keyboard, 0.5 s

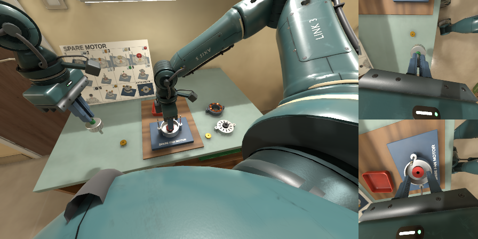R -39 383 309, 0 100 1, 22 1 -98, 42. L -263 256 229, 0 100 0, 0 0 -100, 7. Base. Head -29 50. Camera 480, 0 76 64, 100 0 0

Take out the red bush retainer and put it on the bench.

R> a1 f31 L> x7
